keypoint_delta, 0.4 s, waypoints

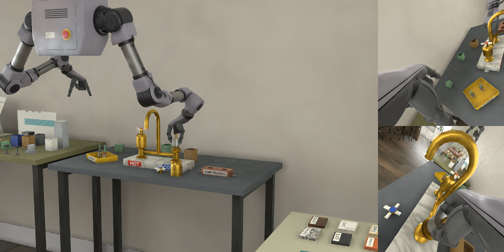R -66 416 2387, 0 100 0, -85 1 53, 33, tips 15 22 124, 22 69 125, 5 70 125, -11 40 60, -27 38 54. L -602 203 2636, 0 100 0, -86 0 -52, 71, tips 15 12 123, 26 -105 125, 5 -44 74, -11 -40 66, -27 -38 59. Base. Camera 561, 0 14 99, 100 0 0

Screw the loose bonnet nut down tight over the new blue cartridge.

R500500500469501494528500508t505544481i498476491m500477490r500501497l500502497 L500500500496500498504500502t500501500i500500500m500500500r500500500l500500500 B500500500
